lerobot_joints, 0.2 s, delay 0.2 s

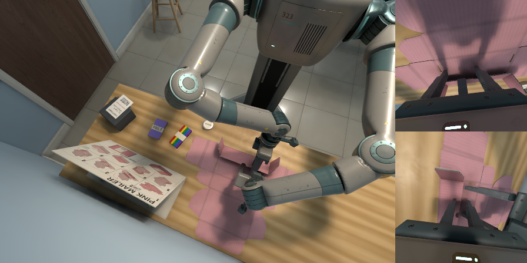R joints 90 9 -115 114 57 -75 25, 537 29 878, 39 0 -92, 92 -1 39, 31. L joints 84 9 -111 68 116 -83 52, 568 28 859, -45 1 -89, -1 -100 0, 84. Torso joints 753. Base. Camera 795 -88 1753, -35 -18 -92, -37 93 -5
{"right_j1.pos": 89.9, "right_j2.pos": 8.5, "right_j3.pos": -115.3, "right_j4.pos": 113.6, "right_j5.pos": 56.7, "right_j6.pos": -75.3, "right_j7.pos": 25.4, "right_grip.pos": 24, "left_j1.pos": 84.4, "left_j2.pos": 9.1, "left_j3.pos": -111.0, "left_j4.pos": 67.6, "left_j5.pos": 115.9, "left_j6.pos": -83.2, "left_j7.pos": 52.3, "left_grip.pos": 66, "t1.pos": 752.9, "forward.pos": 0.0, "left.pos": 0.0, "turn_left.pos": 0.0}

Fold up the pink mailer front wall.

{"right_j1.pos": 90.3, "right_j2.pos": 8.3, "right_j3.pos": -115.1, "right_j4.pos": 116.0, "right_j5.pos": 55.6, "right_j6.pos": -77.2, "right_j7.pos": 28.0, "right_grip.pos": 23, "left_j1.pos": 83.5, "left_j2.pos": 9.0, "left_j3.pos": -111.4, "left_j4.pos": 67.3, "left_j5.pos": 115.6, "left_j6.pos": -82.5, "left_j7.pos": 52.2, "left_grip.pos": 66, "t1.pos": 751.6, "forward.pos": 0.1, "left.pos": 0.0, "turn_left.pos": 0.0}
